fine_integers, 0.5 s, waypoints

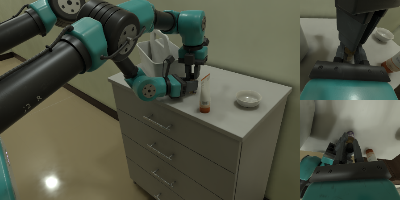R 813 46 82, 0 0 -100, 48 -88 0, 20. L 810 46 43, 94 -30 -14, -30 -95 1, 27. Camera 229 -551 476, 46 72 -51, 81 -58 -9
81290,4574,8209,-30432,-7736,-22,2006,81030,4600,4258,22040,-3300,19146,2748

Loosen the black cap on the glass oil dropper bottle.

81280,4570,8220,-22666,-21748,-16,0,81036,4597,4261,22035,-3335,19107,0
